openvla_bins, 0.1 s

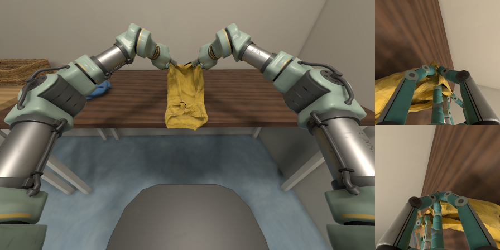R 57 -308 627, -32 -16 93, -18 98 11, 1, tips 0 -3 146, 6 6 148, -12 7 144. L -84 -308 626, 31 -17 94, -18 -98 -12, 4, tips 0 8 147, 9 -6 147, -9 -5 146. Base. Head 0 40. Camera 1132, 0 -76 -65

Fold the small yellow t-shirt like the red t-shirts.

129 134 115 125 127 128 79 128 128 128 128 128 128 128 128 128 129 134 115 124 129 129 77 128 128 128 128 128 128 128 128 128 128 128 128 128 128
